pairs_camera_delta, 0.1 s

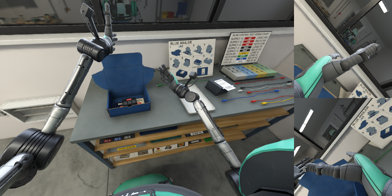R 46 -121 546, -97 -18 18, 25 -69 68, 96, tips 107 0 79, 25 133 108, 4 139 114, -18 143 100, -36 116 94. L -104 -293 478, 75 -40 52, 66 45 -61, 96, tips 123 -19 41, 25 -132 108, 4 -139 114, -17 -145 98, -38 -124 84. Base. Head -12 41. Camera 497, 1 -70 -72

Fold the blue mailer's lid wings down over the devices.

R: position x=-1 y=+0 z=-1 thumb thumb_x=+6 thumb_y=+4 thumb_z=-10 index index_x=+0 index_y=-1 index_z=+1 middle middle_x=+0 middle_y=+0 middle_z=+0 ring ring_x=+0 ring_y=+4 ring_z=-5 little little_x=-1 little_y=+4 little_z=-5 | L: position x=+2 y=+16 z=+0 rotation rx=+2.6 ry=-0.6 rz=+0.6 thumb thumb_x=+0 thumb_y=+0 thumb_z=+0 index index_x=+0 index_y=+0 index_z=+0 middle middle_x=+0 middle_y=+1 middle_z=+0 ring ring_x=+0 ring_y=+0 ring_z=+0 little little_x=+0 little_y=+0 little_z=+0 | base forward=+0 left=+0 turn_left=+0.0
